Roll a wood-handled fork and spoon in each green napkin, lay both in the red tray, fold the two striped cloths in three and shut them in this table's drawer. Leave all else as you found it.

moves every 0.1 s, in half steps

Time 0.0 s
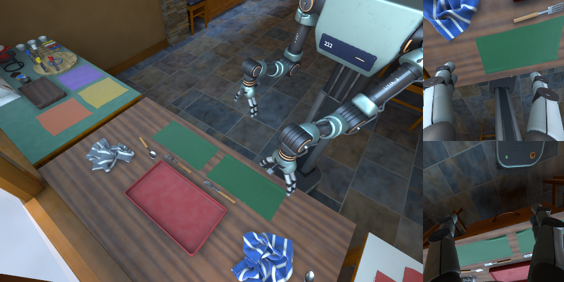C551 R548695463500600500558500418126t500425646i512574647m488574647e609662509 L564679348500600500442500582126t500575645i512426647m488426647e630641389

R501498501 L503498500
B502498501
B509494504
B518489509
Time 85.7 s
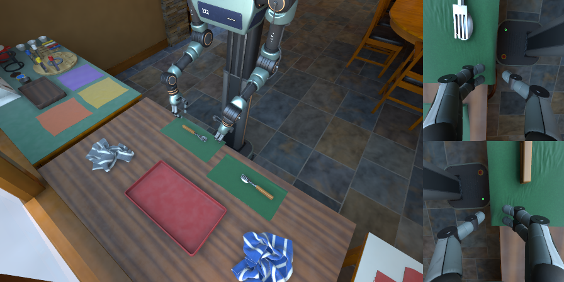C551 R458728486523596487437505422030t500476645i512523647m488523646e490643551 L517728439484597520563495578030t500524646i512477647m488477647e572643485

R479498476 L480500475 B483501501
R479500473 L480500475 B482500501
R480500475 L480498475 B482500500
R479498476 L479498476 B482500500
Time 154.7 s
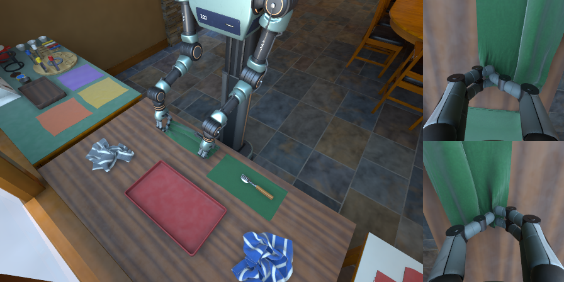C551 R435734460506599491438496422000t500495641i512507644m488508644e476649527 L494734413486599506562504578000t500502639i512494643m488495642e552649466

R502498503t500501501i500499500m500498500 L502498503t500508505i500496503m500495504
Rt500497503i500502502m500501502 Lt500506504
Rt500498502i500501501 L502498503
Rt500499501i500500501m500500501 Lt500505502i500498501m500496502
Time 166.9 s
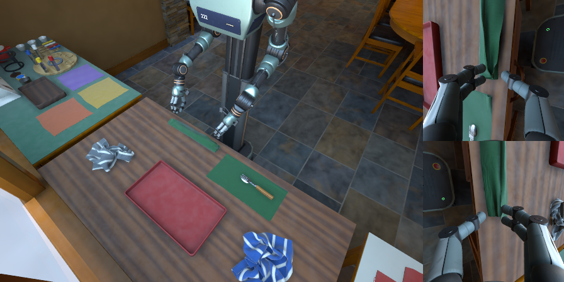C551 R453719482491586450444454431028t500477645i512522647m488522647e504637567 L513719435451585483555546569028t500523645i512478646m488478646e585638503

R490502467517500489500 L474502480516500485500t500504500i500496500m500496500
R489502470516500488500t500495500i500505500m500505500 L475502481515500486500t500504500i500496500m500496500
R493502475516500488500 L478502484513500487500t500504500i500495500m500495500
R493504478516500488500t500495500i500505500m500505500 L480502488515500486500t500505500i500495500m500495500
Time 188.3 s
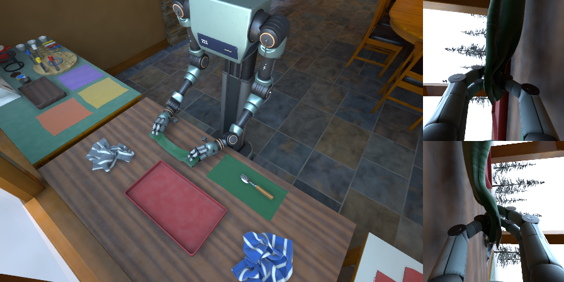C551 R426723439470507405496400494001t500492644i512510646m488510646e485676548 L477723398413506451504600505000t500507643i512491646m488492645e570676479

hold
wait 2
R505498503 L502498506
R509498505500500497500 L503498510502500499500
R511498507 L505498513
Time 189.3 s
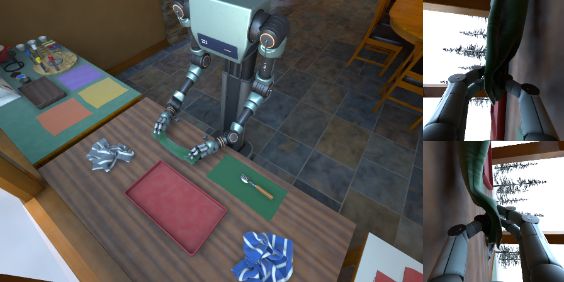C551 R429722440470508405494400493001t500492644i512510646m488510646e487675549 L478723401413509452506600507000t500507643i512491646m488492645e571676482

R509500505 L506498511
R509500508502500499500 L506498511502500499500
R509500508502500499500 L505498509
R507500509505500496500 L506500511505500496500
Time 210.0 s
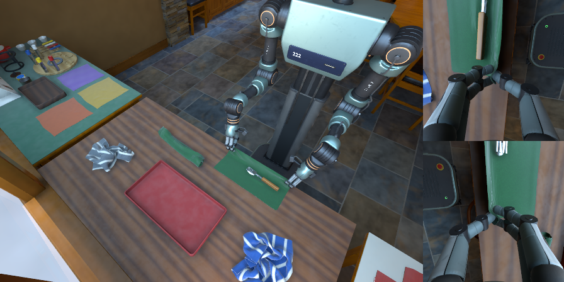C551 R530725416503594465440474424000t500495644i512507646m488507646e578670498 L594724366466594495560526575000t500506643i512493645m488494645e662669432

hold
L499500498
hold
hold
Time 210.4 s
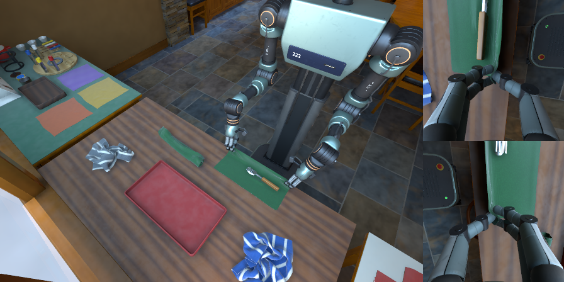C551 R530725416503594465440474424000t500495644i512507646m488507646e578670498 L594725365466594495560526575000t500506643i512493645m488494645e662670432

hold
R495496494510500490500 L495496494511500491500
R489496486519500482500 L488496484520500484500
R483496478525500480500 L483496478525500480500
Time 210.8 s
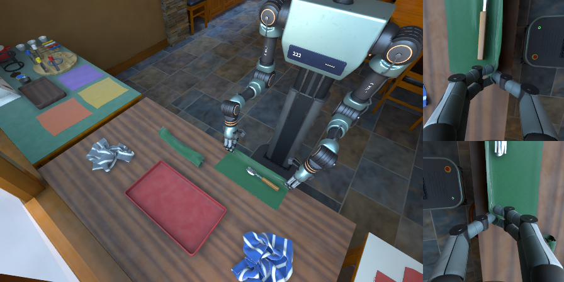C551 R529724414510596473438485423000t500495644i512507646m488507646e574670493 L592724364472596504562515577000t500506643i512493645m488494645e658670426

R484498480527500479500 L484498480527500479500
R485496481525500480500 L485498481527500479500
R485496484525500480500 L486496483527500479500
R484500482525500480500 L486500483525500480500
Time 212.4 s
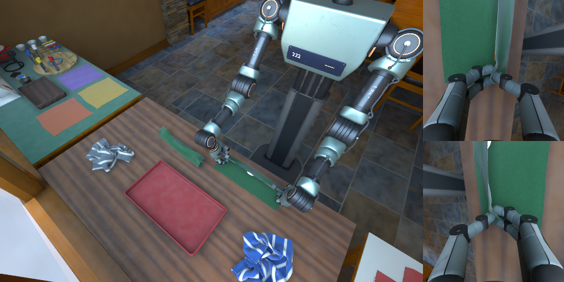C551 R521730404545588517444543429000t500495644i512507646m488507646e541655455 L584730353507588548556457571000t500506643i512493645m488494645e629653384

R498506497503500498500 L499506498502500496500
R499506498503500498500 L497506500503500498500
R499506498503500498500 L499504498503500498500
L502502499
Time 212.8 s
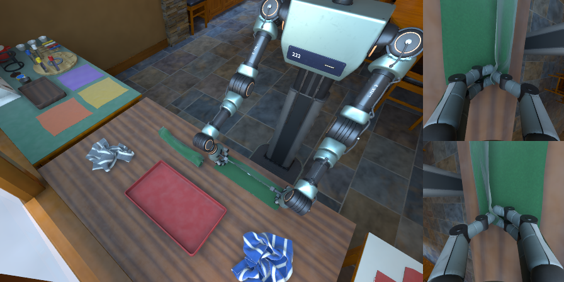C551 R520732403546586519444545430000t500495644i512507646m488507646e538651452 L583732353509586549555455570000t500506643i512493645m488494645e626649380

Li500506498
hold
L504498505
hold
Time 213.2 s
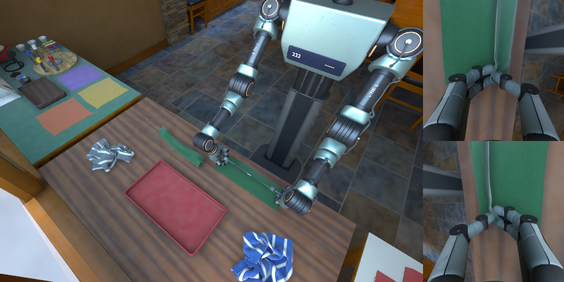C551 R520732403546587519444545430000t500495644i512507646m488507646e538651451 L584732353509587549555455570000t500506643i512493645m488494645e626649380

hold
L502496503t500492497
R502496503 L504496505
hold
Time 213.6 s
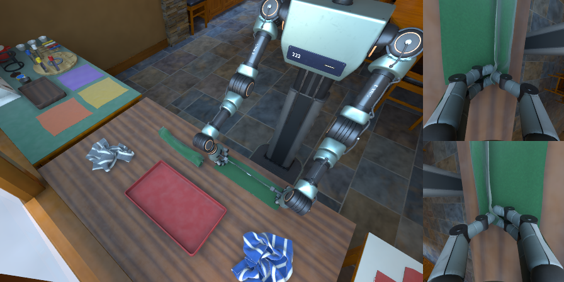C551 R520732403546587519444545430000t500495644i512507646m488507646e538651452 L584732353509587549555455570000t500506643i512493645m488494645e626649380

Li500507497m500507497
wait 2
Rt500507497i500493497 Lt500493497i500506498m500506498
Rt500502499i500497499m500497499 Lt500498499i500503499m500502499
Rt500494501i500504500m500504500 L501496502t500505502i500497501m500495501
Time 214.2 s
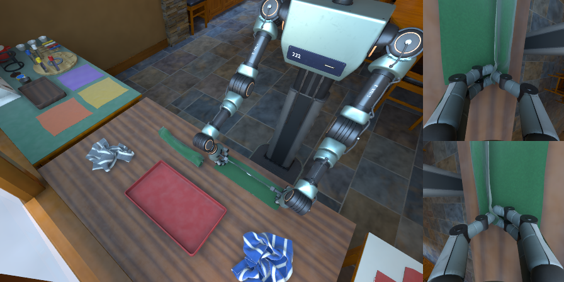C551 R520732403546587519444545430000t500494644i512507646m488507646e538651452 L584732353509587549555455570000t500506644i512493645m488494645e626649380

Rt500492502i500506501m500506501 Lt500508502i500495501m500493501
Rt500491502i500506501m500506501 Lt500508502i500494501m500493501
Rt500495501 Lt500505501i500496501m500496501
R501496502t500496500i500504500m500504500 Lt500504500i500496500m500496500
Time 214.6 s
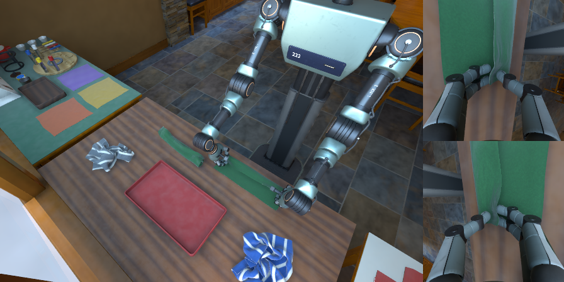C551 R520732403546587519444545430009t500486645i512513647m488512646e538651452 L584732353509587549555455570009t500514646i512487646m488488646e626649380

Rm500505500 L501496502m500496501
Ri500502500m500505501 Li500498500m500495501
Rm500504501
R498496501 L501496502
R497492500m500504501 L502492499m500496501
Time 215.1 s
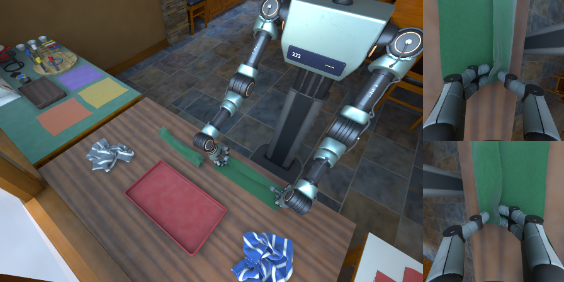C551 R520731403546587519444545430014t500484645i512515646m488515646e538651452 L584731353509587549555455570014t500516645i512485646m488486646e626649380

R493486498 L499486496
R492478496m500501500 L498478491m500499500
R489472496m500499500 L497472487m500501500
R489468496m500498500 L497468487m500502499
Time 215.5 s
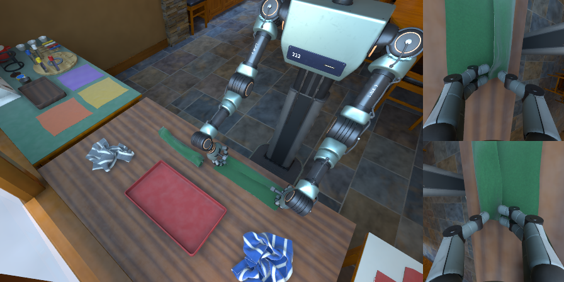C551 R518728402546587519444545430015t500484645i512515646m488517647e537650451 L583728351509587549555455570015t500516645i512485646m488483647e626648379

R489474496 L497474490m500502500
L499484496
R501496502 L503494500
hold
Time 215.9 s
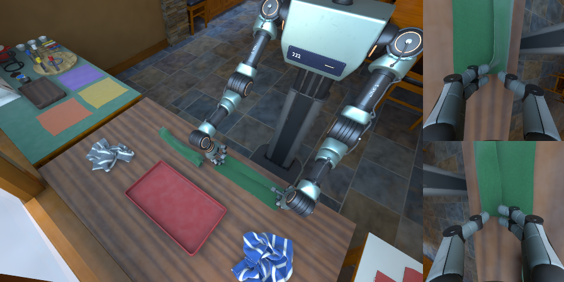C551 R517725401546587519444545430014t500484645i512515646m488515647e536649451 L582725349509587549555455570014t500516645i512485646m488485647e626648378

hold
hold
R502496503
R502486503e495482494 L502488503e495482494
R501470502e495466494 L502470503e495466494
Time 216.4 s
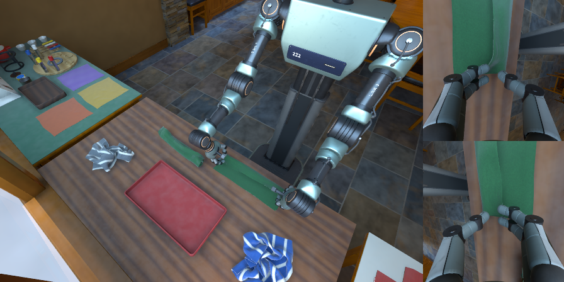C551 R517723401546586519444545430014t500484645i512515646m488515647e536649451 L583723349509587549555455570014t500516645i512485646m488485647e626647378

R501456502e495450494 L501454502e495452494
R502452503e496450495 L502452503e496448495
R502454503e495450494 L502456503e495450494
R502466503e495460494 L502468503e495460494
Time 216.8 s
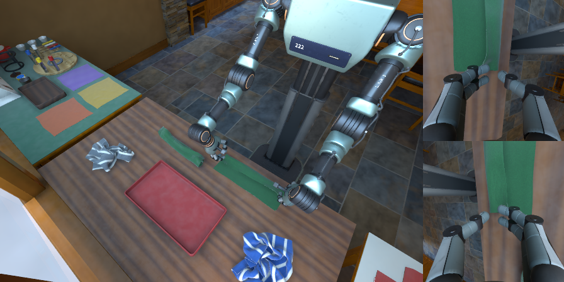C551 R517714401546587519444545430014t500484645i512515646m488515647e536640451 L583714349509587549555455570014t500516645i512485646m488485647e626638378

Re495480494 Le495480494
hold
hold
R501496502500500500500
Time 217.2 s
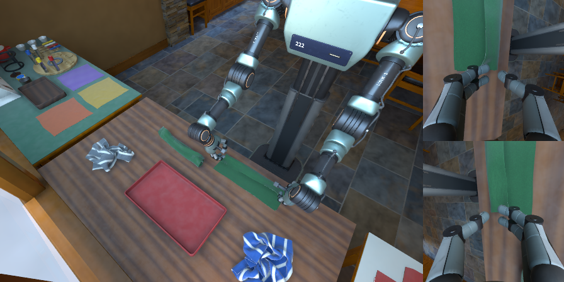C551 R517714401546586519444545430014t500484645i512515646m488515647e536638450 L582714349509587549555455570014t500516645i512485646m488485647e626636378

hold
R501496502501504502500t500499500i500501500m500501500 L501496502500496500500t500501500i500499500m500499500
R496496498502518506500 L497496500495482497500
R492498496503530510500t500498500i500502500m500502500 L495496494491470495500t500502500i500498500m500498500
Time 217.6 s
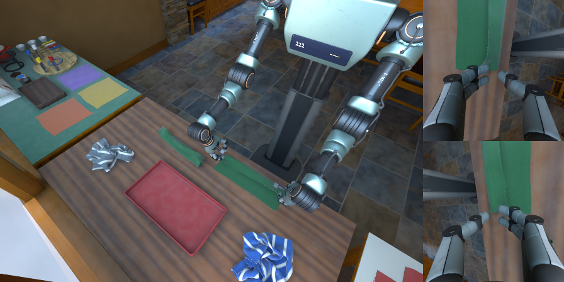C551 R516713401546587517438545436016t500483645i512516646m488516647e536638451 L582714348506588548549455575016t500517645i512484646m488484647e626637378

R491500495504536512500 L492498493489464493500i500498500
R492500493504538512500t500497500i500503500m500502500 L494498492489462493500t500502500i500497500m500497500
R492498493505538513500i500502500 L492500493491462492500m500498500
R492500496507538512500t500497500i500503500m500502500 L494500492489462493500t500502500i500497500m500497500
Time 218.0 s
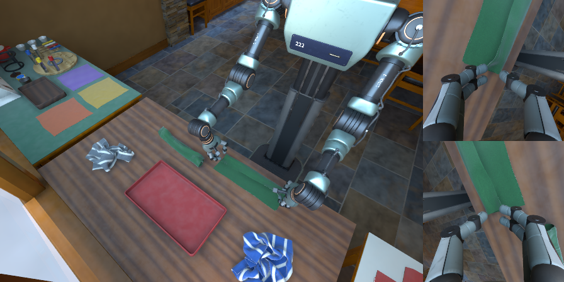C551 R514714399542590509421541454020t500481645i512518646m488518647e538642455 L580714346500590543528459587020t500519645i512482646m488482647e629640381

R493500495504536512500m500502500 L493500495488464491500t500502500
R493502495504538512500t500498500i500502500m500503500 L495502497488462491500t500503500i500498500m500498500
R493502495504538512500 L493500495489462493500
R495502497505538513500t500498500i500502500m500503500 L496502495489462493500t500502500i500498500m500498500
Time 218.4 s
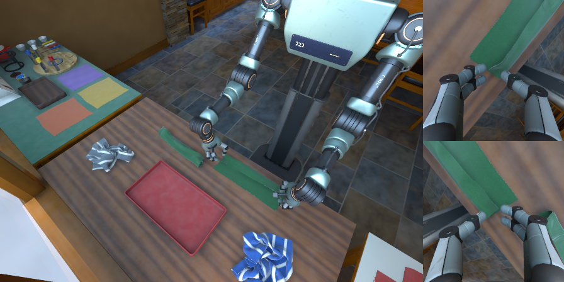C551 R512715397534594501408534481025t500478645i512520647m488521647e540644458 L578715344494594534498466594025t500522645i512480646m488480647e631643385

R496502495505536513500 L496504495489464493500
R498504497504536512500t500498500i500503500m500502500 L495504497489464493500t500502500i500497500m500497500
R496506495504536512500 L496504498489464493500i500498500
R496508498506538511500t500498500i500503500m500502500 L496506498488462491500t500503500i500497500m500497500
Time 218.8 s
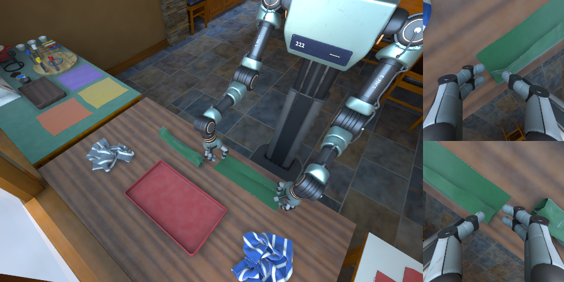C551 R511716396526597497404526507030t500476645i512523647m488523647e543647460 L577716343491596525471474592030t500524645i512477647m488477647e632646389

R498506497506536511500t500498500 L497506500488464491500
R497508500505538513500t500497500i500502500m500503500 L496508498488462491500t500503500i500498500m500498500
R500508500505538513500 L497508500489462493500
R502508499505536513500t500497500i500502500m500503500 L500508500489464493500t500502500i500498500m500498500
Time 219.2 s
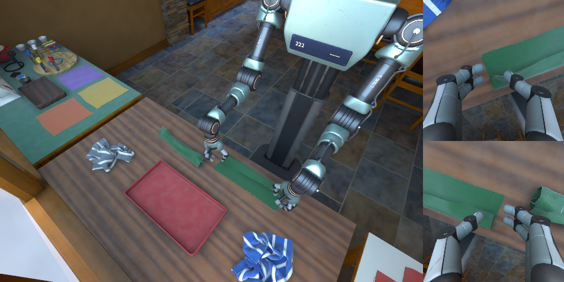C551 R510718396517598496407518531034t500474645i512525647m488525647e547649461 L576718343492598516449482584035t500527645i512475647m488475647e632648393

R502510499504536512500 L500510500489464493500
R500512500504536512500t500498500i500503500m500502500 L498512501489464493500t500502500i500497500m500497500
R500512500505538513500i500502500 L500512503488462491500
R503518500505532513500 L500518503488466491500
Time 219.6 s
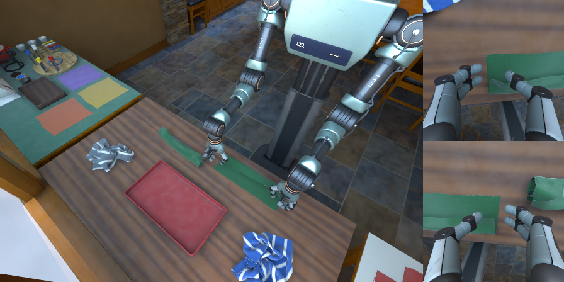C551 R509721395508600496417508555039t500471645i512527647m488527647e551650461 L576721342494600507428491569039t500528645i512473647m488472647e632649397

R504536502506518511500 L500534503491480492500
R503544500506506508500 L500544503494494492500
R500528500 L500528500
hold
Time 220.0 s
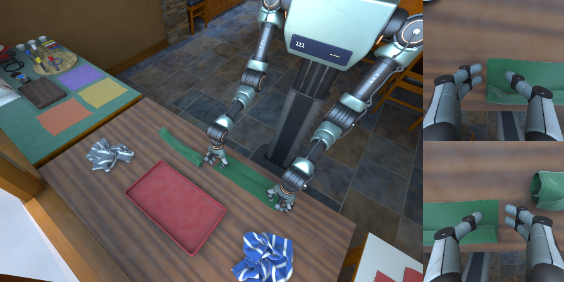C551 R509728395502600500422502562039t500471645i512528647m488528647e552649459 L575728342499600502422498562040t500529645i512472647m488472647e629648397

R500498503500500503500 L504498502
hold
hold
R502506499 L500506500i500501500m500501500
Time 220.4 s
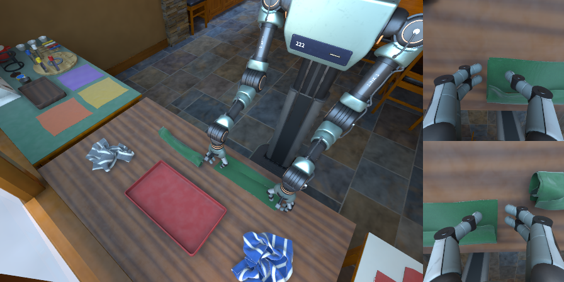C551 R509728395501600499422501562039t500471645i512528647m488528647e553649459 L576728342499600501422498562040t500529645i512472647m488472647e630648398

R499514496t500501500i500499500m500499500 L500516500499500498500t500499500m500502499
R499516496 L500518500m500501500
R499514498 L500514500
R501512502 L500510500
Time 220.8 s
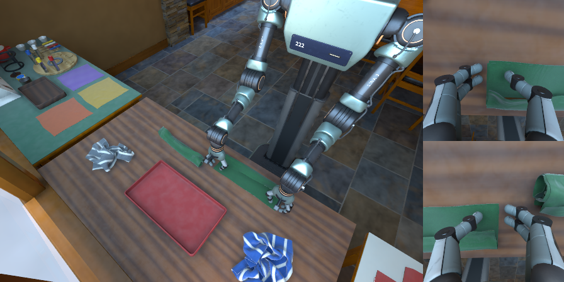C551 R509732394501600500422501562038t500472645i512527647m488527647e551648458 L576732342500600501422499562038t500528645i512473647m488473647e629647396

R501510502t500501500i500499500m500499500 L501508502t500499500i500501500m500501500
R503506500 L501506504
R503504500t500500501 L502504503
Rt500504499i500497499m500496499 L500500503t500496499i500503499m500504499
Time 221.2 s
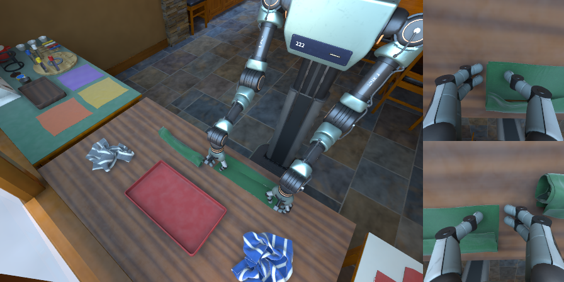C551 R509733394501600500422501562036t500473646i512526647m488526647e550647457 L576733342499600501422499562037t500527645i512473647m488474647e628647395

Rt500508498i500493498m500493498 Lt500497500i500503500m500503500
R503500500t500514496i500489497m500488497 L498498501501500502500t500494499i500505499m500505499
R503500500t500513496i500489497m500489497 L498498504t500489497i500509498m500509498
R504498499499500498500t500513495i500489497m500489497 Lt500499500i500501500m500501500
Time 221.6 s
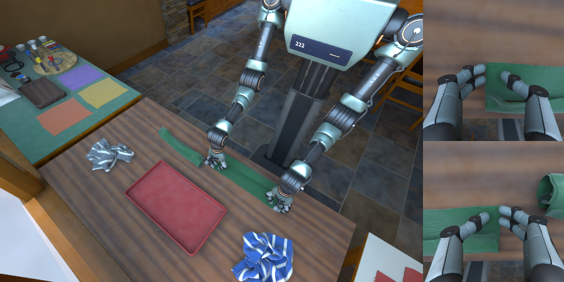C551 R509734394501600499422501562012t500486642i512516644m488515644e550647457 L575733342499600502422498562022t500519644i512480645m488480646e628647395

R504496499t500495503i500504502m500503502 L499498506t500495499i500504499m500505499
R504496499t500491504i500506503m500507503 L498498504t500503502i500499501m500499501
R506498498t500491504i500506503m500506503 L497498505t500498500i500502500m500502500
Rt500500501i500499501m500500501 L498498504501500502500t500501501i500500501m500500501
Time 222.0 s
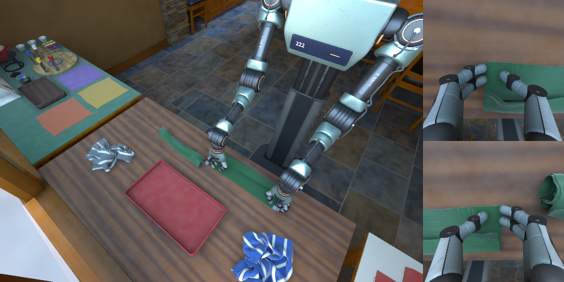C551 R510733393501600499422502562020t500481644i512519646m488518646e551647456 L574733343499600501422498562022t500519645i512480646m488481646e628646395

R506500501499500498500t500507498i500495499m500495499 L498498504t500496499i500502500m500503499
R506500501t500514495i500489497m500490497 L498498504t500489496i500508498m500509497
R504500499t500518492i500486495m500485495 Lt500481492i500514495m500515495
R504498499t500514494 L498498504501500502500t500483493i500514495m500514495
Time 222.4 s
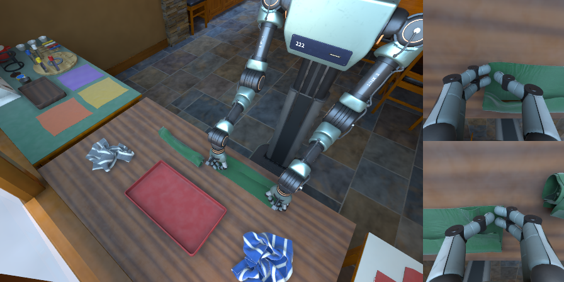C551 R511734392502600498422503562000t500496639i512507643m488507643e551647456 L574733343498600502422497562000t500506640i512490643m488491643e627646395

R504496499499500498500t500505499i500494499m500494499 L498496504t500491497i500509498m500509498
R506498501t500487507i500508504m500509504 L498496504t500512506i500493504m500493504
R504498499499500498500t500488506m500508504 L499498506500500503500t500512507i500493504m500493504
Rt500491505i500506503 L499498506i500494503
